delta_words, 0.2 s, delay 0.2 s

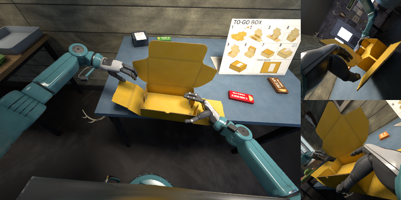R 164 459 293, -98 15 15, 13 -13 98, 96, tips 15 -19 119, 21 102 125, 13 117 119. L -103 402 421, 54 84 11, -83 50 25, 56, tips 15 -11 124, 21 -82 125, 4 -82 125. Base. Head 4 54. Camera 1326, 0 81 59, 100 0 0

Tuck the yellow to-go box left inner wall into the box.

R left 1 down 8 tipnear 3 tipleft 1t500501500i500501500m491497502 L right 9 down 10 away 13 tipaway 2 ccw 2 tipleft 8 close 1i500499500m500500500 B500500500 E501500
